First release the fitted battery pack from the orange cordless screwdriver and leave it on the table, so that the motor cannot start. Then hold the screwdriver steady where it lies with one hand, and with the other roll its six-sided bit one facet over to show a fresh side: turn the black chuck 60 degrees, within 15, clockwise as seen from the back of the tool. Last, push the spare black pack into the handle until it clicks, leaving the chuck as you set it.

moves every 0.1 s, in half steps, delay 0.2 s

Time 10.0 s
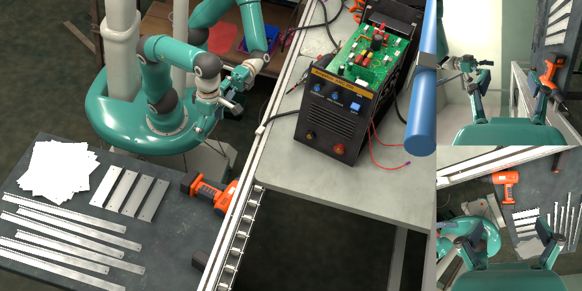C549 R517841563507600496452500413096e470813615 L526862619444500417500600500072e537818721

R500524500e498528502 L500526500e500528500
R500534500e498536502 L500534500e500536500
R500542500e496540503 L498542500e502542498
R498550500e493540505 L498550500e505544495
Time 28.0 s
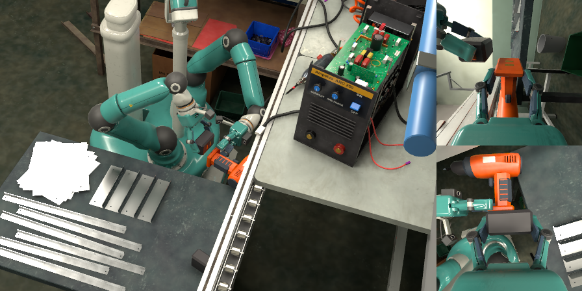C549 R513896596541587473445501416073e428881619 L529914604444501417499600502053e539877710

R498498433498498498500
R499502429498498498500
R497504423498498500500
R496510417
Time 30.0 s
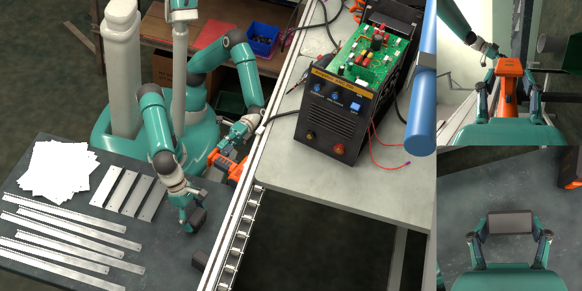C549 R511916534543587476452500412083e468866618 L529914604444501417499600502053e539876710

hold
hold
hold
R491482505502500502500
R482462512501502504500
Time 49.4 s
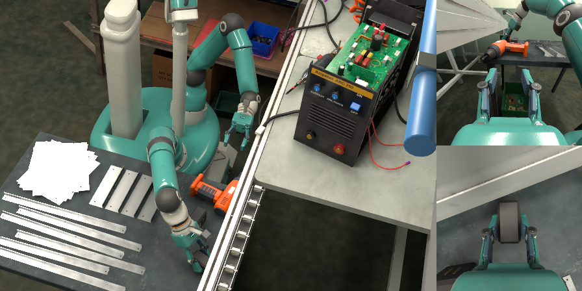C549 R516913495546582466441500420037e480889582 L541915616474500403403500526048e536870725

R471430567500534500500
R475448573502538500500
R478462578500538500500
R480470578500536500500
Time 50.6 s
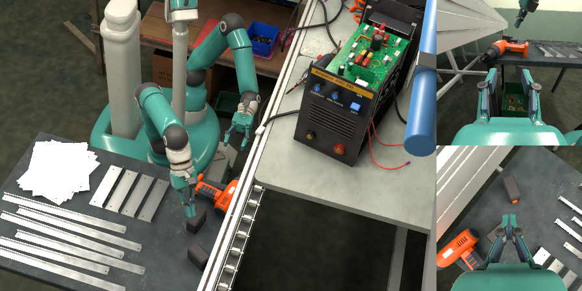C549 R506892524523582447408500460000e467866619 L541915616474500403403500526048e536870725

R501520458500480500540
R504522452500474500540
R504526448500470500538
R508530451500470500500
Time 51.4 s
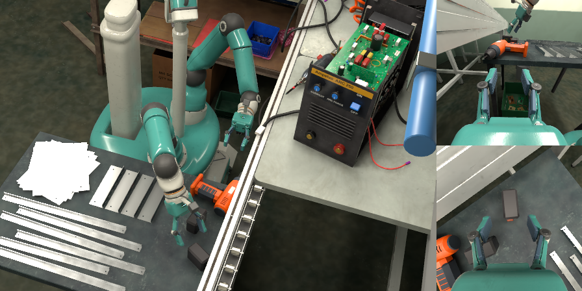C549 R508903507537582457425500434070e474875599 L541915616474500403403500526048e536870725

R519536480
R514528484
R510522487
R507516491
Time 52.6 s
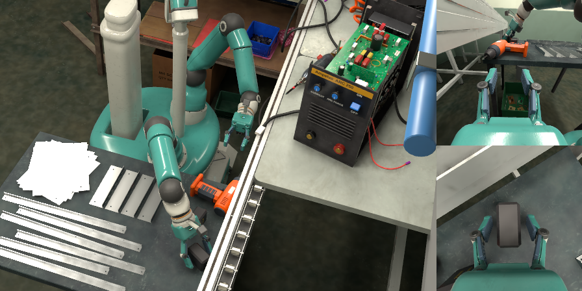C549 R514915500539582458427500432055e477878594 L541915616474500403403500526048e536870725

R500498500500500500460
R500498500500500500490
R500498500500500500490
R500498500500500500490
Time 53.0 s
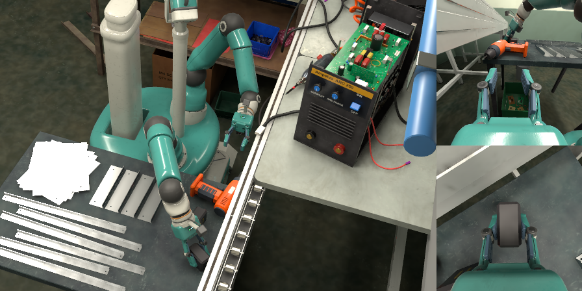C549 R514915500539582458427500432037e477878594 L541915616474500403403500526048e536870725

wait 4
R487490504
R470482510500502500500
R451468520498510498500
R442458529500520500500
R441458535500528500500
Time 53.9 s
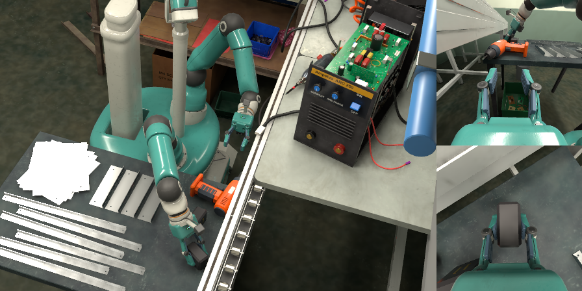C549 R510913501538582458426500433037e474876597 L541915616474500403403500526048e536870725

R449464538500534500500
R458470543500536500500
R468476548500534502500
R473482553502534500500
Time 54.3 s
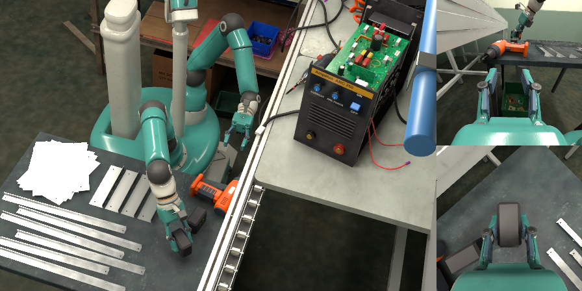C549 R498905509528582450413500451037e471869610 L541915616474500403403500526048e536870725

R479488556502534500500
R487496557500534500500
R493504560500534500500
R496512562500534500500
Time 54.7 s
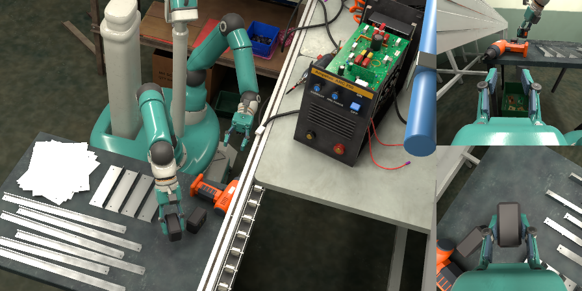C549 R493903520514582444403500475037e466865623 L541915616474500403403500526048e536870725

R500522563502534500500
R503530555502528498500
R505532543500520498500
R502528531500510500500
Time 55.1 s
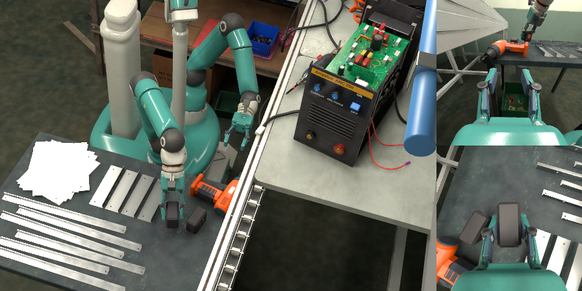C549 R492907534500582443400500500037e460864632 L541915616474500403403500526048e536870725

R504522519
R502518512
R501516508502500500518
hold
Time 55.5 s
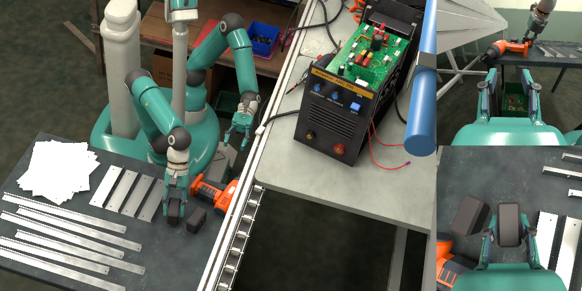C549 R493913539496582442400500506037e457864634 L541915616474500403403500526048e536870725

R500500502
hold
hold
hold
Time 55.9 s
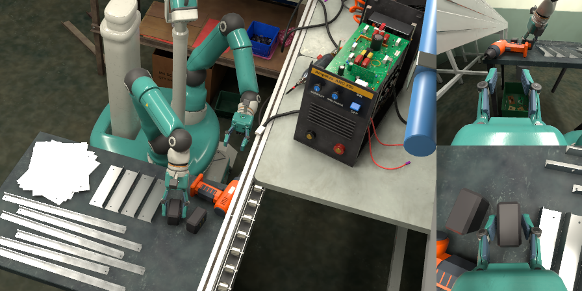C549 R493915540496582443400500506055e457864634 L541915616474500403403500526048e536870725

R500496500
R500486504
R501474512
R502458518
R502448518
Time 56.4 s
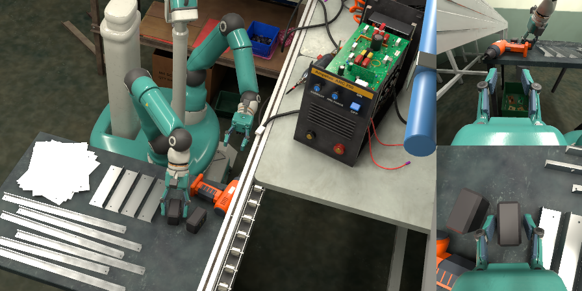C549 R493914541496582443400500506055e456865635 L541915616474500403403500526048e536870725

R500450516
R501458512
R499474506
R500490502
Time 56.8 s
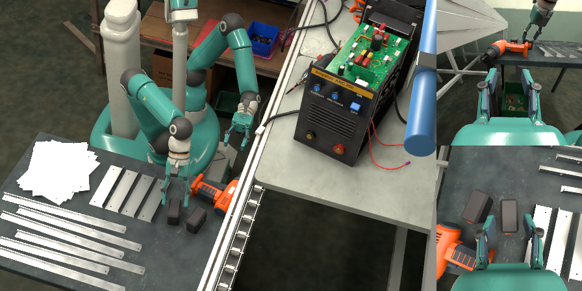C549 R493904545496582443400500506055e453865635 L541915616474500403403500526048e536870725

hold
hold
R500496502500494500500
R501490506500488500500
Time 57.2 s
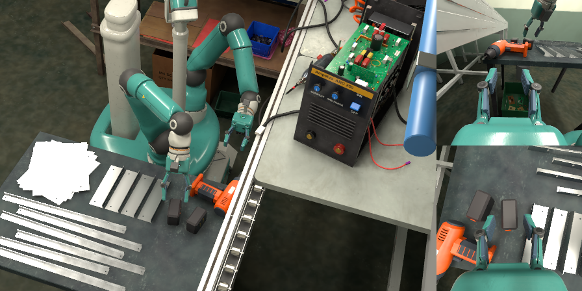C549 R493902545496582443400500506055e453865635 L541915616474500403403500526048e536870725

R501484510502480502500
R502480512504472502500
R502480512505466505500
R501480512505464505500
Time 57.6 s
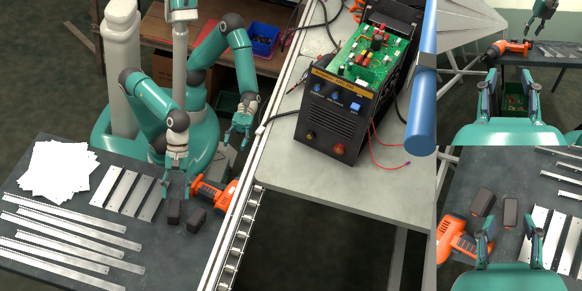C549 R494899547503583444400498491055e452865637 L541915616474500403403500526048e536870725

R501482510505464505500
R501482510505466505540
R499484510505466505500
R497486510505464505500
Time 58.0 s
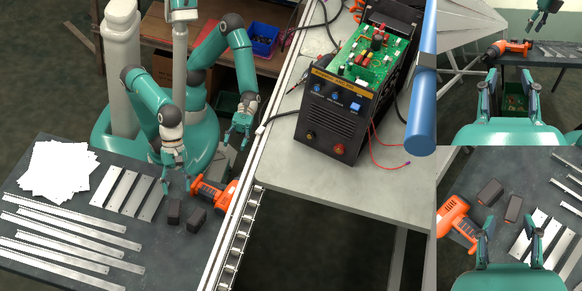C549 R494895550514585450406496465055e453865640 L541915616474500403403500526048e536870725

R496486503505464505500
R492488499505464505500
R491494495505464505500
R489500491504464502500
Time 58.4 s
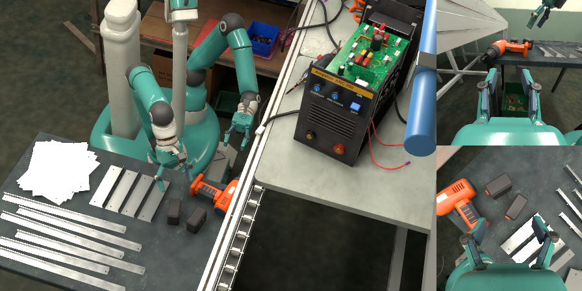C549 R493893551524588459419495442096e459863640 L541915616474500403403500526048e536870725

R490502487504464502500
R489502489503464504500
R491504489505464505500
R491504489505464505500
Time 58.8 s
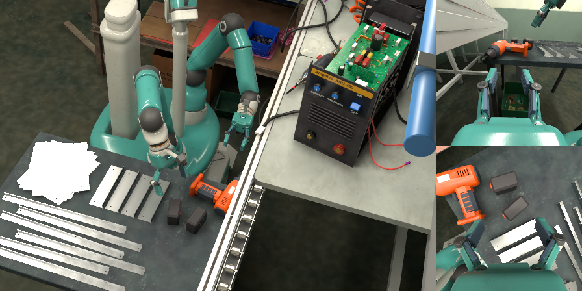C549 R491893548531590469438495422095e466863634 L541915616474500403403500526048e536870725

R490506487505464505500
R489504489505464505500
R490504487503464504500
R490506487503466504500
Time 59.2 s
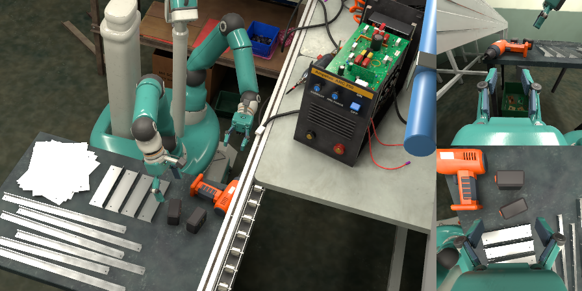C549 R489895546535592482461497408095e469864624 L541915616474500403403500526048e536870725

R488506486505468505500
R488504484505468505500
R490500487504474502500
R493496491502484502500
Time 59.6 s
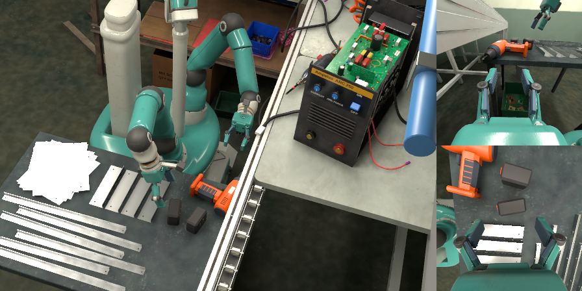C549 R486896543535594494486499401095e469868613 L541915616474500403403500526048e536870725

hold
R500498500500498500500
hold
hold
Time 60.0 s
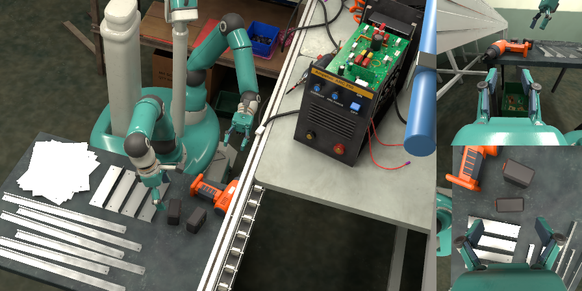C549 R486896542534594498494500400095e469870609 L541915616474500403403500526048e536870725

R502510498
R506526497500502500500
R512538498
R514542498500504500500
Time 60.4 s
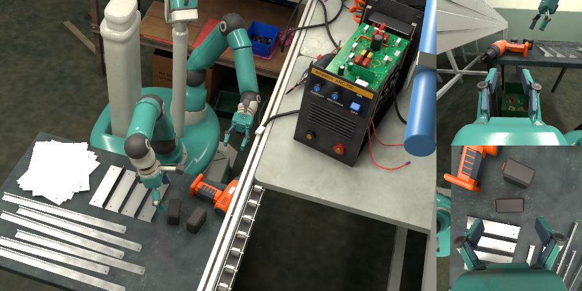C549 R486899541534594498493500400095e469869610 L541915616474500403403500526048e536870725

R512536498
R510528497
R508522499
R506518501
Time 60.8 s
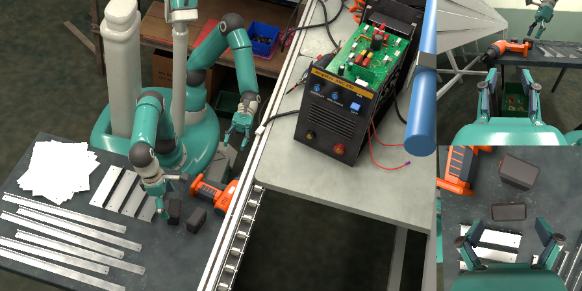C549 R489907541534594497491500400095e469868612 L541915616474500403403500526048e536870725

hold
R500500500
hold
R500498500500500500460
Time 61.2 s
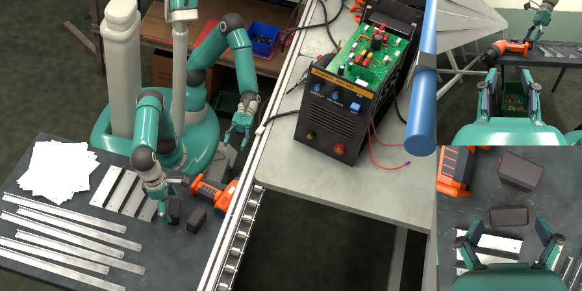C549 R490910541534594497491500400095e469868613 L541915616474500403403500526048e536870725

R500498500500500500460
R500498500500500500460
R500498500500500500460
R500498500500500500460
R500498500500500500490
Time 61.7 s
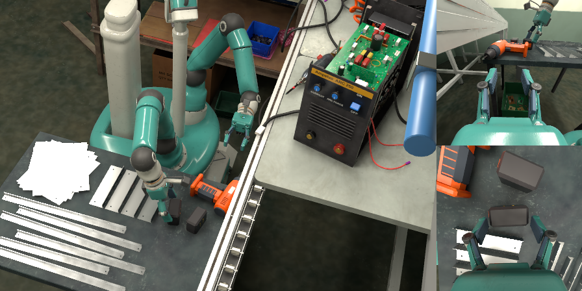C549 R490910541534594497491500400072e469868613 L541915616474500403403500526048e536870725

R500498500500500500490
R500498500500500500490
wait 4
R500482502500502500500
R501462506500506500500
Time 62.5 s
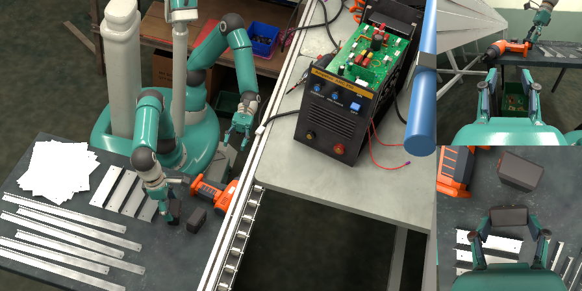C549 R490910541534594497491500400071e469868613 L541915616474500403403500526048e536870725

R503438523500512500500
R507426541500518500500
R510432564500524500500
R516450581500526500500
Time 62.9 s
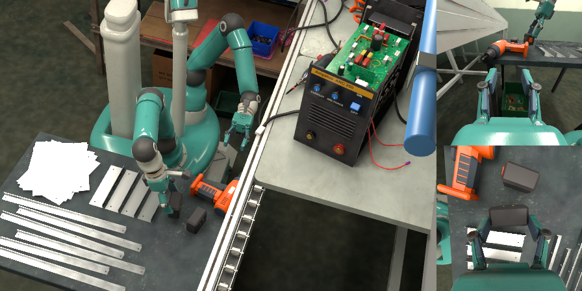C549 R491899545533594494483500402071e469866617 L541915616474500403403500526048e536870725

R519472593500528500500
R520494595500526498500
R520518585500524498500
R520536569502520498500
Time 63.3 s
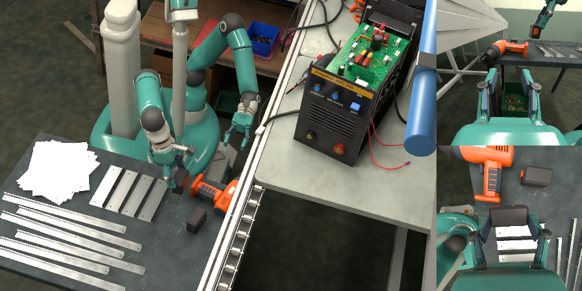C549 R495893564532594487463499407071e462863638 L541915616474500403403500526048e536870725

R515540542502514500500
R510534519502508500500
R505518505
R500504502500502500500
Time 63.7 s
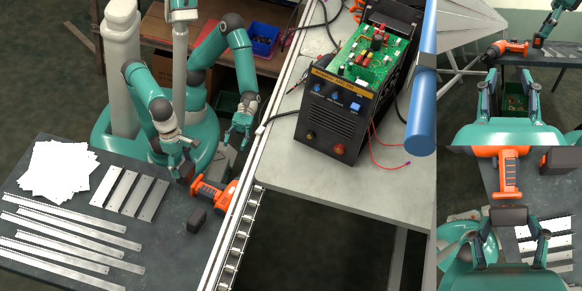C549 R498902574530594484453500412071e452865647 L541915616474500403403500526048e536870725

hold
R500496500
hold
R500498500
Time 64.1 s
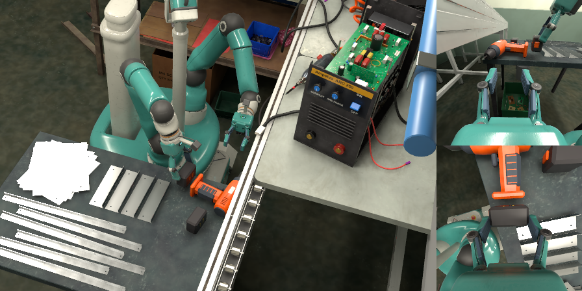C549 R498903575530594484452500412071e452865648 L541915616474500403403500526048e536870725

R502506498
R507514495
R511514495
R511510495
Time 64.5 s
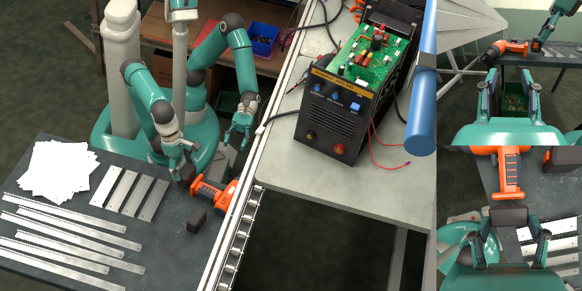C549 R499905574530594484452500412071e452865647 L541915616474500403403500526048e536870725

R511506493
R511504493
R506506497
R504510499
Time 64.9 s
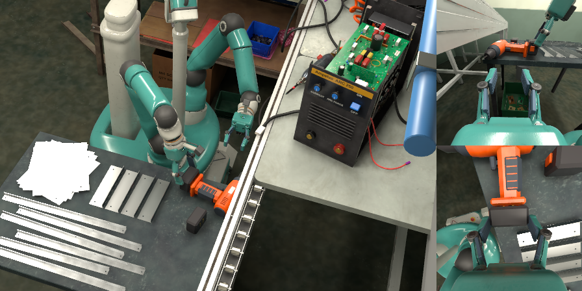C549 R501907573529594484452500412071e452865645 L541915616474500403403500526048e536870725

R502512500
R502512500500500498513
R500506500
hold
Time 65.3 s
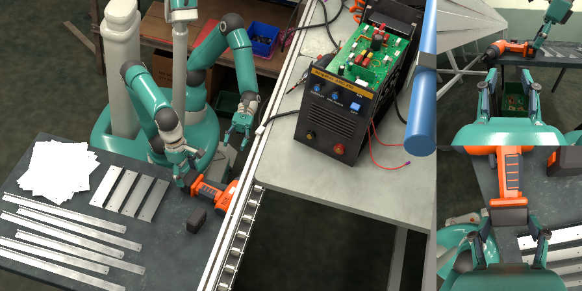C549 R502910573530594484452500412072e452865646 L541915616474500403403500526048e536870725

hold
R500496500
R502480498
R504464497
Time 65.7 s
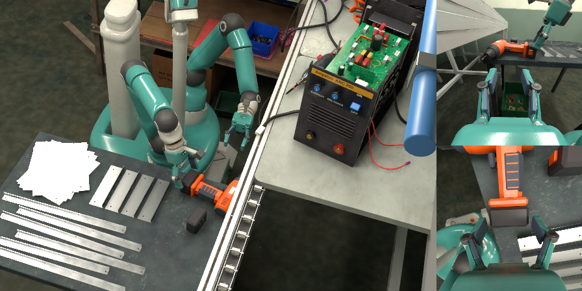C549 R502910573530594484452500412085e453865646 L541915616474500403403500526048e536870725

R513462494
R519468490
R513480494
R504492499
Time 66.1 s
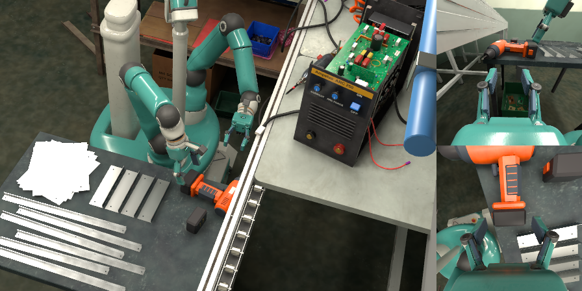C549 R504903571530594484452500412085e452865641 L541915616474500403403500526048e536870725

hold
R500498500500500500460
R500498500500500500460
R500498500500500500460
hold
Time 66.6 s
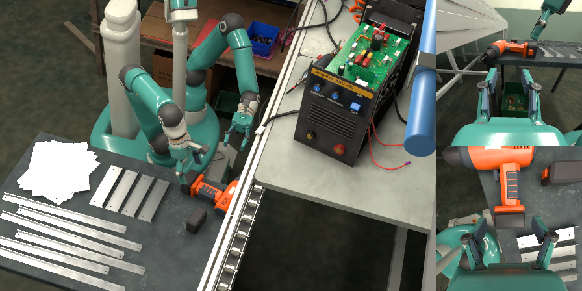C549 R505902571530594484452500412085e452865640 L541915616474500403403500526048e536870725

R500498500500500500460
R500498500500500500462
hold
hold
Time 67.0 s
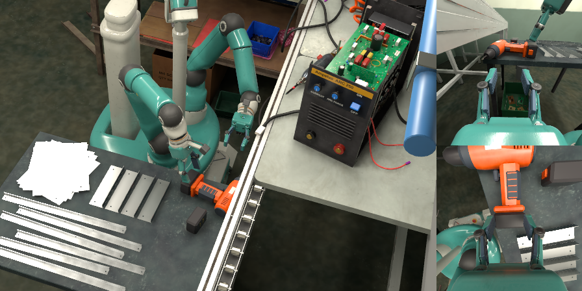C549 R505902571530594484452500412042e452865640 L541915616474500403403500526048e536870725

R498500500
R498510500
R500520500
R500522500
